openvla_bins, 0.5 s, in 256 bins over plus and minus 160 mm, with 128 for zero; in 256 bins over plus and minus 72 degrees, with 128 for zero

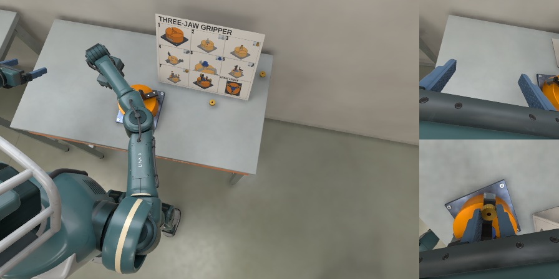R -369 -226 1059, 1 26 96, 35 -90 24, 26. L -665 -269 948, 24 -51 83, 95 30 -9, 110. Base. Camera 1079, -1 -26 -97

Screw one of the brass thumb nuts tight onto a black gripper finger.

129 129 128 128 128 128 0 128 128 128 128 128 128 255 128 128 128
